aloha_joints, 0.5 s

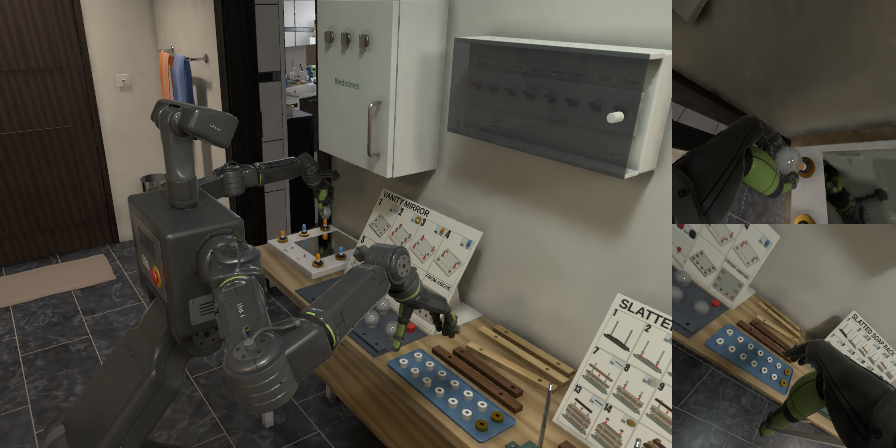R joints 92 112 -76 128 -91 68 -162, 322 -442 207, -1 0 -100, 100 -1 -1, 96, tips 15 -12 123, 21 106 124, 4 106 125, -13 107 122, -28 104 102. L joints 82 40 -78 40 62 -58 33, 686 469 105, -1 0 -100, -88 -48 1, 24, tips 15 -20 124, 15 -72 126, 6 -45 63, -10 -42 56, -22 -42 51. Torso joints 356. Base. Camera -329 -1118 831, 51 77 -38, 83 -56 0
[1.439, 0.697, -1.360, 0.691, 1.076, -1.014, 0.577, 0.25, 0.015, -0.020, 0.124, 0.015, -0.072, 0.126, 0.006, -0.045, 0.063, -0.010, -0.042, 0.056, -0.022, -0.042, 0.051, 1.599, 1.951, -1.319, 2.231, -1.597, 1.189, -2.819, 1.00, 0.015, -0.012, 0.123, 0.021, 0.106, 0.124, 0.004, 0.106, 0.125, -0.013, 0.107, 0.122, -0.028, 0.104, 0.102, 0.356, 0.000, 0.000, 0.000]

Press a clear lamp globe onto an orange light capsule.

[1.406, 0.700, -1.359, 0.698, 1.062, -0.984, 0.596, 0.09, 0.016, -0.032, 0.122, 0.016, -0.060, 0.123, 0.006, -0.045, 0.063, -0.010, -0.042, 0.056, -0.021, -0.042, 0.051, 1.599, 1.951, -1.319, 2.231, -1.597, 1.189, -2.819, 1.00, 0.015, -0.012, 0.123, 0.021, 0.106, 0.124, 0.004, 0.106, 0.125, -0.013, 0.107, 0.122, -0.028, 0.104, 0.102, 0.356, 0.000, 0.000, 0.000]
